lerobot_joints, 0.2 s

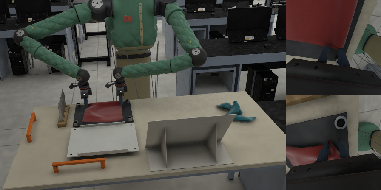R joints 46 73 -86 128 55 -69 149, 467 -368 32, 0 0 -100, -100 -4 0, 28. L joints 67 15 -108 114 59 -79 13, 465 -135 32, 0 0 -100, -100 5 0, 28. Torso joints 829. Base. Camera 2310 -170 1029, -88 9 -46, 11 99 -2
{"right_j1.pos": 46.2, "right_j2.pos": 73.0, "right_j3.pos": -86.4, "right_j4.pos": 127.6, "right_j5.pos": 54.6, "right_j6.pos": -68.7, "right_j7.pos": 148.6, "right_grip.pos": 26, "left_j1.pos": 67.0, "left_j2.pos": 14.7, "left_j3.pos": -107.9, "left_j4.pos": 113.6, "left_j5.pos": 58.8, "left_j6.pos": -78.7, "left_j7.pos": 12.8, "left_grip.pos": 25, "t1.pos": 829.1, "forward.pos": 0.0, "left.pos": 0.0, "turn_left.pos": 0.0}

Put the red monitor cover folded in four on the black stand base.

{"right_j1.pos": 46.9, "right_j2.pos": 73.2, "right_j3.pos": -86.8, "right_j4.pos": 128.0, "right_j5.pos": 54.6, "right_j6.pos": -68.8, "right_j7.pos": 148.9, "right_grip.pos": 26, "left_j1.pos": 67.2, "left_j2.pos": 14.7, "left_j3.pos": -107.7, "left_j4.pos": 113.8, "left_j5.pos": 59.1, "left_j6.pos": -78.9, "left_j7.pos": 12.9, "left_grip.pos": 25, "t1.pos": 829.7, "forward.pos": 0.0, "left.pos": 0.0, "turn_left.pos": 0.0}
